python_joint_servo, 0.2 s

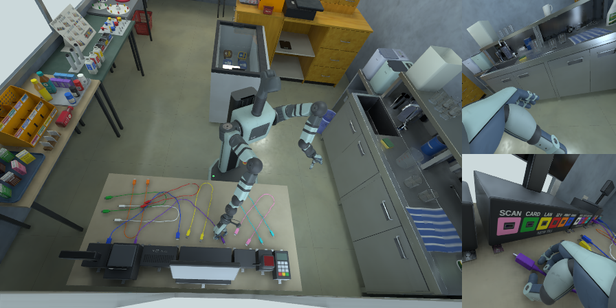R joints 102 -5 -38 87 1 5 103, 558 -482 -3, 44 -1 -90, -2 -100 0, 11, tips 15 22 90, 15 56 91, 5 36 62, -8 34 56. L joints 142 11 20 128 60 5 97, 461 315 135, 42 0 -91, 0 -100 0, 81, tips 13 10 103, 18 -89 104, 3 -89 105, -11 -90 102. Torso joints 689. Base. Camera 755 -703 1336, -43 35 -83, 48 87 12
right.servo_j([1.788, -0.080, -0.665, 1.525, 0.010, 0.090, 1.795])
right.gripper.move(0.011)
right.move_thumb(0.015, 0.022, 0.090)
right.move_index(0.015, 0.056, 0.091)
right.move_middle(0.005, 0.036, 0.062)
right.move_ring(-0.008, 0.034, 0.056)
left.servo_j([2.478, 0.195, 0.347, 2.229, 1.044, 0.085, 1.700])
left.gripper.move(0.081)
left.move_thumb(0.013, 0.010, 0.103)
left.move_index(0.018, -0.089, 0.104)
left.move_middle(0.003, -0.089, 0.105)
left.move_ring(-0.011, -0.090, 0.102)
torso.move(0.689)
base.move(0.000, 0.000, 0.000)

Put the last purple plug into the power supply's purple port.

right.servo_j([1.783, -0.077, -0.663, 1.519, 0.009, 0.085, 1.794])
right.gripper.move(0.012)
right.move_thumb(0.014, 0.023, 0.090)
right.move_index(0.014, 0.057, 0.092)
right.move_middle(0.005, 0.037, 0.063)
right.move_ring(-0.008, 0.033, 0.055)
left.servo_j([2.477, 0.194, 0.347, 2.225, 1.044, 0.082, 1.698])
